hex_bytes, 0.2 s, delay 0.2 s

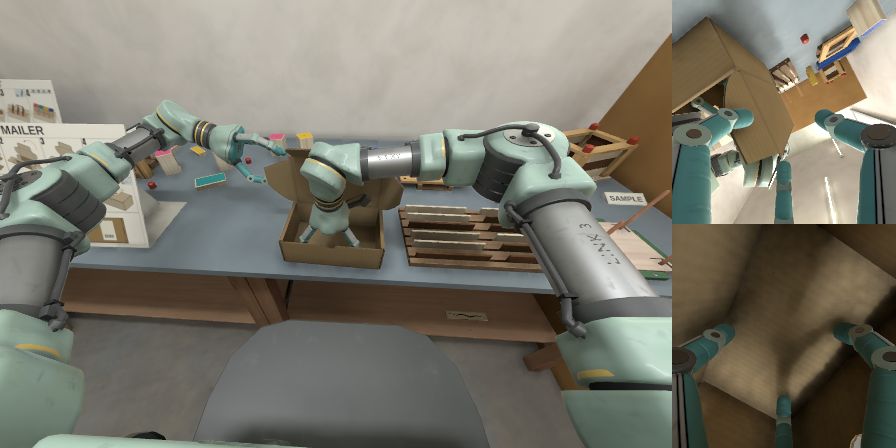R -13 444 383, 1 99 15, -10 15 -98, 112, tips 0 -64 147, 57 31 146, -54 31 146. L -148 280 503, 94 34 -10, 10 0 99, 73, tips 0 44 146, 39 -22 147, -39 -22 147. Base. Head 3 45. Camera 465, 0 71 71, 100 0 0

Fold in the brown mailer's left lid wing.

8008008008008008003498008008008008008008008008007CA7278D48008008007A4800800800800800800800800800800800800800800
